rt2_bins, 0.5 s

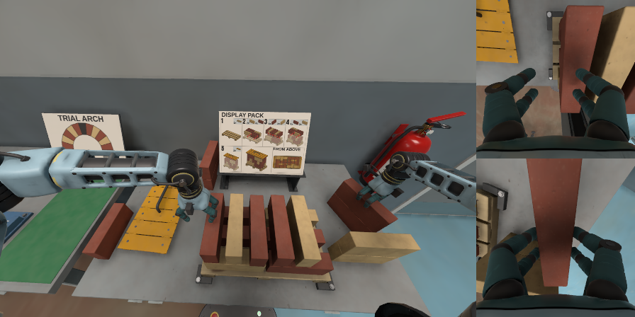R 443 -568 194, 0 0 -100, 30 -95 0, 43, tips 18 -30 130, 19 29 131, -19 29 131, -19 -30 131. L 377 99 293, 0 0 -100, -11 -99 0, 58, tips 19 37 131, 19 -37 131, -19 -37 131, -19 37 131. Base. Camera 135 -7 779, 70 -5 -71, -7 -100 0

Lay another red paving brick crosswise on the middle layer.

0 134 164 183 129 128 110 190 128 128 128 128 128 127 128 128 127 128 128 128 142 216 111 128 128 128 122 128 128 128 128 128 128 128 128 128 128 128 128 128 128 128
